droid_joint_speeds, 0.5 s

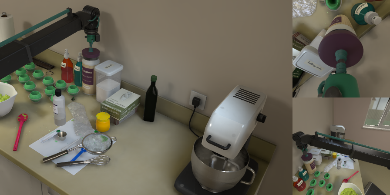R joints -43 99 287 274 0 -99 32, 805 699 236, 0 0 -100, -18 98 0, 0. Torso joints 614. Camera 654 -818 948, 25 81 -54, 97 -23 9

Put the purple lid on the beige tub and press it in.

[0.00, -0.03, -0.003, -0.002, 0.00, 0.03, 0.00, 1.00, 0.000]
